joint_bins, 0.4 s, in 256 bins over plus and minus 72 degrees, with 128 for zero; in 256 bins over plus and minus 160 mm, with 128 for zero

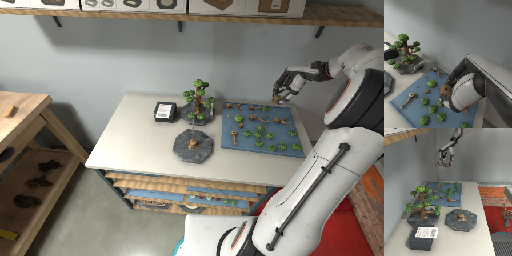R joints 36 27 81 22 74 -76, 658 -222 279, -7 33 -94, 99 17 -1, 17, tips 21 38 176, 21 90 178, 9 64 89, -14 61 80, -31 59 73. Torso joints 573. Base. Camera 19 157 786, 65 2 -76, 3 -100 0

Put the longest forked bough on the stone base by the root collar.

117 120 137 116 156 90 5 128 128 128 128 128 128 128 128 128 128 128 128 128 128 128 128 128 128 128
